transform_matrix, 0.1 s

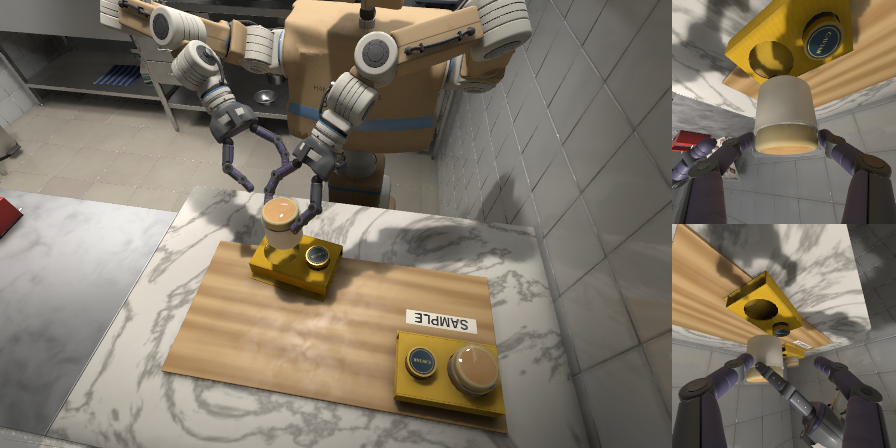R 414 -150 192, 42 60 -68, -75 65 11, 70, tips 0 -44 146, 0 43 146. L 500 -94 185, 56 -46 -69, 64 77 1, 70, tips 0 46 146, 0 -40 147. Base. Camera 883 75 662, -61 -11 -78, -17 98 0
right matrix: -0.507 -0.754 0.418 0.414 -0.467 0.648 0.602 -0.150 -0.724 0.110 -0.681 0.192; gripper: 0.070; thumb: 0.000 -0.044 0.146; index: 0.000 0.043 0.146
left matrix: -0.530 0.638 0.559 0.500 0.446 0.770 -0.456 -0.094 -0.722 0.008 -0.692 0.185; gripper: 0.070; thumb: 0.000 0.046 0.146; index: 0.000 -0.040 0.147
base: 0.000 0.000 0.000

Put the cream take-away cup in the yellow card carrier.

right matrix: -0.520 -0.764 0.383 0.398 -0.466 0.629 0.622 -0.172 -0.716 0.145 -0.683 0.208; gripper: 0.071; index: 0.000 0.044 0.146
left matrix: -0.476 0.727 0.495 0.494 0.503 0.687 -0.525 -0.108 -0.721 -0.001 -0.693 0.153; gripper: 0.055; thumb: 0.000 0.036 0.145; index: 0.000 -0.026 0.145
